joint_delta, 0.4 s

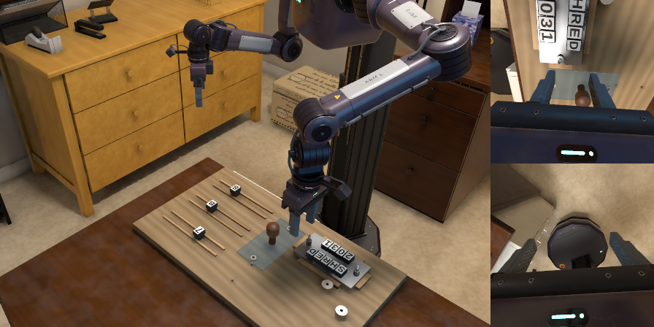R joints -1 0 -12 114 -2 -112 33, 418 -146 892, 0 0 -100, -34 -94 0, 110. L joints 66 88 -89 96 -67 -3 33, 363 504 874, 0 0 -100, 90 44 0, 50. Torso joints 782. Base. Camera 778 1218 1656, -28 -75 -60, -94 35 1

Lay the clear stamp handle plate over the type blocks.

R498501499502500500501500 L570401457466469489570500 B500500500
